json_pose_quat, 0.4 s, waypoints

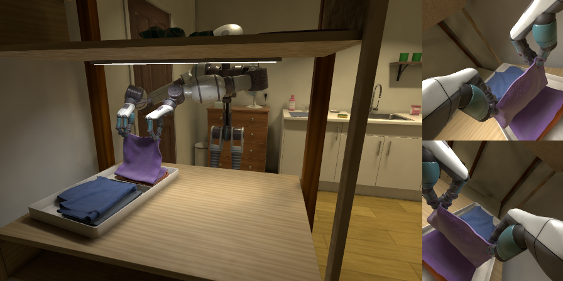R 761 -394 1073, 14 -2 -99, 99 0 14, 0, tips 22 47 154, 29 67 155, 5 60 154. L 791 -209 1074, 14 -3 -99, -89 44 -14, 0, tips 21 -46 154, 31 -61 155, 6 -59 153. Base. Camera 1846 365 1383, -93 -25 -27, -25 97 0
{"right": {"position": [0.761, -0.394, 1.073], "rotation": [0.057, 0.704, 0.706, 0.042], "gripper": 0.000, "thumb": [0.022, 0.047, 0.154], "index": [0.029, 0.067, 0.155], "middle": [0.005, 0.060, 0.154]}, "left": {"position": [0.791, -0.209, 1.074], "rotation": [0.053, -0.528, 0.846, -0.048], "gripper": 0.000, "thumb": [0.021, -0.046, 0.154], "index": [0.031, -0.061, 0.155], "middle": [0.006, -0.059, 0.153]}, "base": [0.000, 0.000, 0.000]}

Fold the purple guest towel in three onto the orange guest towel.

{"right": {"position": [0.738, -0.391, 1.055], "rotation": [0.043, 0.706, 0.706, 0.036], "thumb": [0.025, 0.081, 0.138], "index": [0.029, 0.043, 0.144], "middle": [0.007, 0.050, 0.148]}, "left": {"position": [0.767, -0.206, 1.055], "rotation": [0.037, -0.529, 0.847, -0.037], "thumb": [0.025, -0.080, 0.139], "index": [0.028, -0.039, 0.144], "middle": [0.007, -0.052, 0.149]}}
